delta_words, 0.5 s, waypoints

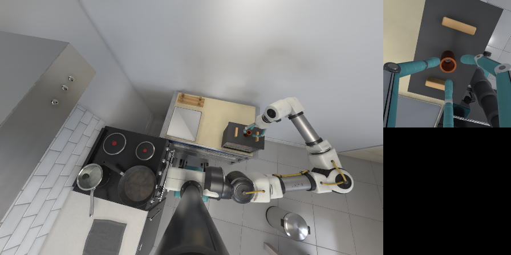R 397 819 291, 0 100 0, -43 0 -90, 46, tips 0 -21 202, 26 19 205, -28 20 206. Camera 1132, -1 93 36, 100 1 0

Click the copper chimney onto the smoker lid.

R up 68 away 1 open 10t500484497i505499494m496498493
